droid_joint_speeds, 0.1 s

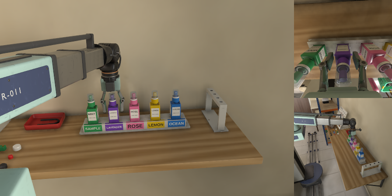R joints 19 84 117 117 0 -85 -19, 701 -228 97, 0 0 -100, 0 -100 0, 56. Torso joints 702. Camera -198 -315 530, 91 -5 -40, -7 -100 -3

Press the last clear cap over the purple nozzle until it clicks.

[0.00, 0.28, -0.008, -0.008, 0.00, -0.28, 0.00, 0.42, -0.001]
